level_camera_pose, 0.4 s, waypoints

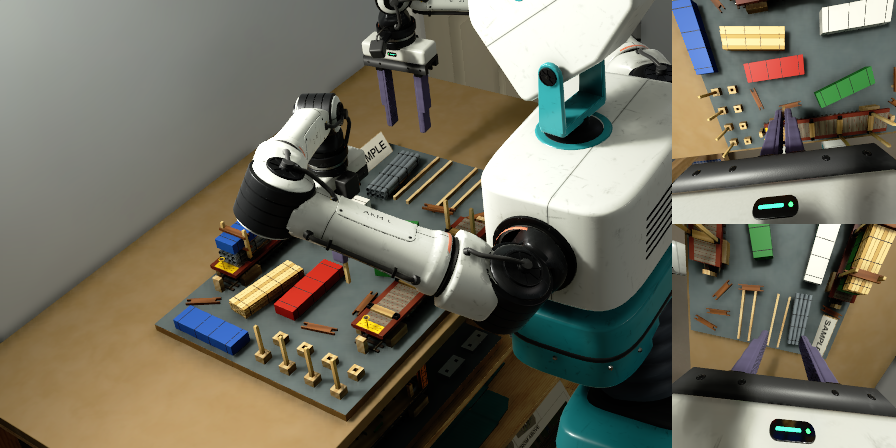R -26 1056 1750, 0 100 0, -84 0 54, 59. L -153 1070 1397, -1 100 0, 62 1 78, 5. Base. Camera 1203, -9 58 81, 99 15 0
R493764687500600500416500554059 L462768599499600500562501578005 B500500500

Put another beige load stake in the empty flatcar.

L484768612500600500562500578000
